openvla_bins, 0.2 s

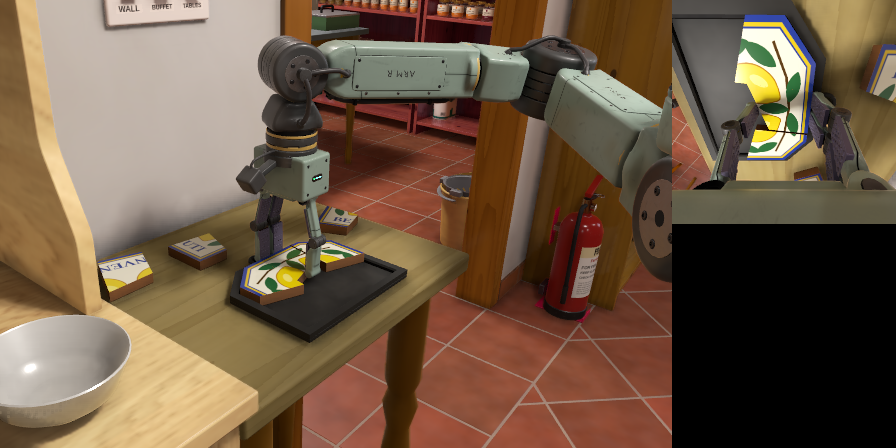R -61 42 827, -4 91 41, -79 -28 55, 64. Base. Camera 409, 4 -91 -41

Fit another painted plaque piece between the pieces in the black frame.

127 128 128 128 130 128 117 128 128 128
